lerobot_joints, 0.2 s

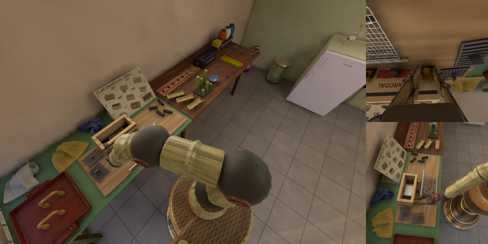R joints -28 -7 91 65 -118 14 -46, 611 239 66, 64 9 -76, -14 99 0, 32. Torso joints 252. Base. Camera 31 146 953, 44 -38 -81, -66 -76 0
{"j1.pos": -27.9, "j2.pos": -7.1, "j3.pos": 90.5, "j4.pos": 64.7, "j5.pos": -117.6, "j6.pos": 14.5, "j7.pos": -46.0, "grip.pos": 24, "t1.pos": 252.1, "forward.pos": 0.0, "left.pos": 0.0, "turn_left.pos": 0.0}

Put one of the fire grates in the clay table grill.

{"j1.pos": -29.7, "j2.pos": -7.8, "j3.pos": 87.6, "j4.pos": 68.5, "j5.pos": -113.3, "j6.pos": 16.5, "j7.pos": -45.9, "grip.pos": 24, "t1.pos": 252.1, "forward.pos": -0.1, "left.pos": -0.2, "turn_left.pos": 0.0}
